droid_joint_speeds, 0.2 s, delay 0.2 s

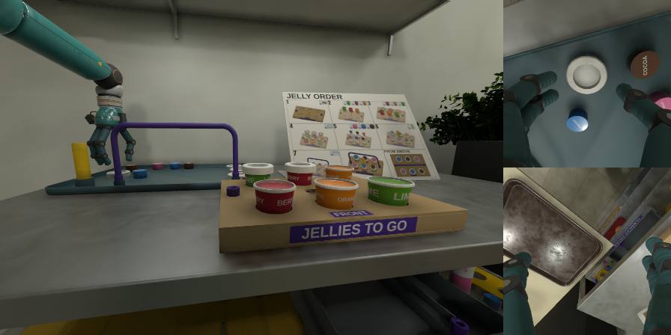R joints 150 81 -91 110 124 -98 -29, 418 -207 241, 0 0 -100, 0 100 0, 126, tips 0 -75 146, 12 74 147, -12 74 147. L joints 92 123 -94 68 -61 78 -4, 286 742 60, 0 0 -100, 84 55 0, 67, tips 0 43 145, 12 -42 146, -12 -41 146. Torso joints 389. Base. Head 43 9. Camera 164 63 122, 72 67 -16, 68 -73 0

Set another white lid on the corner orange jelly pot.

[0.00, 0.00, 0.00, -0.01, 0.00, 0.00, 0.00, 0.00, 0.000, 0.000, 0.000, 0.000, 0.000, 0.000, 0.000, 0.000, 0.000, 0.07, -0.06, -0.29, 0.05, 0.07, -0.24, -0.02, 0.47, 0.000, 0.000, 0.000, 0.000, 0.000, 0.000, 0.000, 0.000, 0.000, -0.001, 0.000, 0.000, 0.00, 0.00, 0.00]
